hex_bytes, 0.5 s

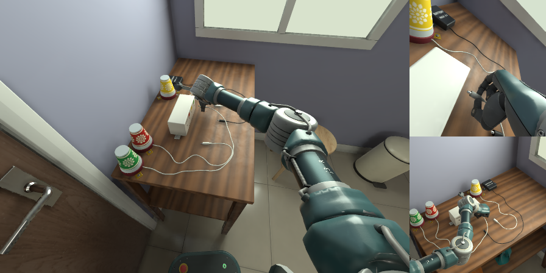R -2 553 604, -3 100 1, 25 0 97, 0, tips 17 38 105, 19 57 107, 6 45 62, -10 42 56, -22 42 51. Camera 584, 0 79 62, 100 0 0

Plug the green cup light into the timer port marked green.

8FA7ED80E80B820800FFF800800800800800800800800800800800800800800800
